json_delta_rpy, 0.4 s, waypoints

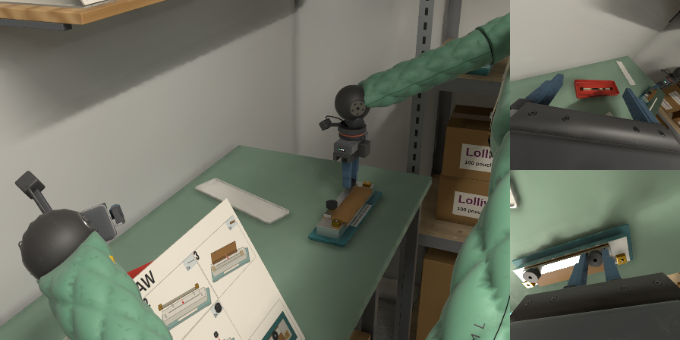R 540 -509 889, 0 0 -100, -11 -99 0, 26. L 719 268 1129, 58 -72 -38, -70 -68 22, 110. Base. Camera 116 865 1584, 41 -81 -42, -90 -44 -3

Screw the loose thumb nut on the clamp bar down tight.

{"right": {"position": {"x": 0.4, "y": 0.9, "z": 0.2}, "rotation": {"roll": 0.0, "pitch": 0.1, "yaw": -46.6}, "grip": 0.20}, "left": {"position": {"x": -0.1, "y": 0.2, "z": -0.1}, "rotation": {"roll": -0.1, "pitch": 0.0, "yaw": 0.0}}}
